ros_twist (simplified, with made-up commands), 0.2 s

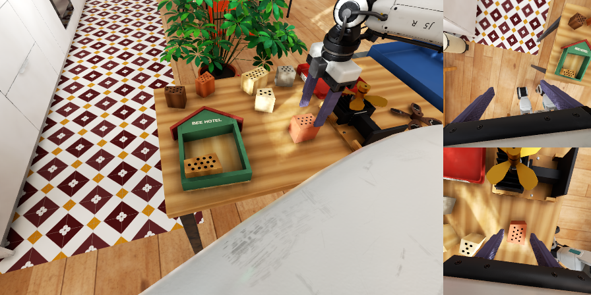R 365 -500 853, -1 0 -100, -94 34 1, 72. L 461 158 1112, 0 0 -100, 0 -100 0, 128. Base. Head -34 52. Camera 132 -42 1268, 51 -35 -79, -56 -83 0

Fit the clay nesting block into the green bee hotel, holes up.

right_twist: {linear: {x: 0.001, y: -0.001, z: -0.016}, angular: {x: 0.00, y: 0.00, z: 0.00}}
right_gripper: {position: 0.072}
left_twist: {linear: {x: 0.000, y: 0.000, z: 0.000}, angular: {x: 0.00, y: 0.00, z: 0.00}}
left_gripper: {position: 0.128}
cmd_vel: {linear: {x: 0.000, y: 0.000}, angular: {z: 0.00}}
head: {pan: 0.00, tilt: 0.00}
